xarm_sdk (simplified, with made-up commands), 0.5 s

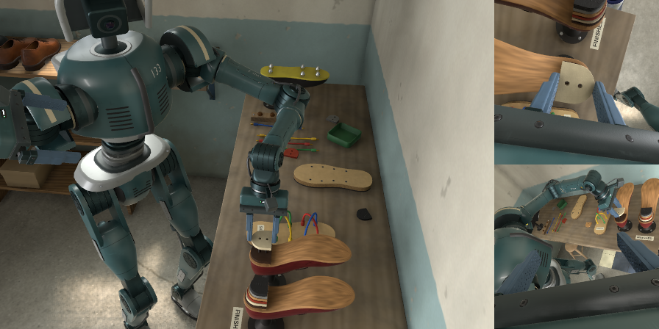R 306 -251 1344, 13 86 -50, 89 -32 -33, 110. L 509 56 976, 19 -24 -95, -77 -64 0, 49. Base. Camera 987 -456 1809, -55 53 -65, 69 72 0
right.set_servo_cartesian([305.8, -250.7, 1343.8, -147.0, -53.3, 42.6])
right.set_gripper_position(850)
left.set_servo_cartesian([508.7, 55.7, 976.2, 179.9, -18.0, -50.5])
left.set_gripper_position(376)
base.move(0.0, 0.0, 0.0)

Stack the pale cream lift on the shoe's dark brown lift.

right.set_servo_cartesian([305.7, -250.8, 1343.8, -146.9, -53.3, 42.6])
left.set_servo_cartesian([508.2, 56.4, 953.2, 179.9, -18.0, -50.5])
left.set_gripper_position(299)
base.move(-0.1, -0.1, 0.0)
